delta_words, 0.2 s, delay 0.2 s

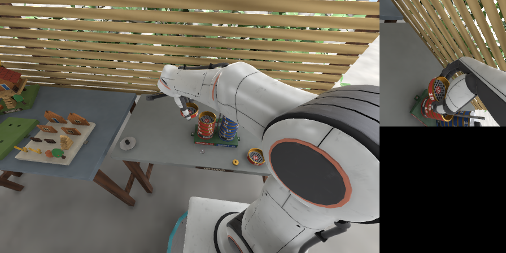R -6 525 546, 26 97 1, -1 -1 100, 83, tips 22 13 177, 34 117 178, 9 118 178, -14 61 80, -31 59 72. Base. Camera 736, 0 77 63, 100 0 0

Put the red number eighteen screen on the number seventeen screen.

R right 81 up 13 near 14 cw 6 tipright 1 close 15t501529497i499486499m500484497r500500500l501500500 B500500500
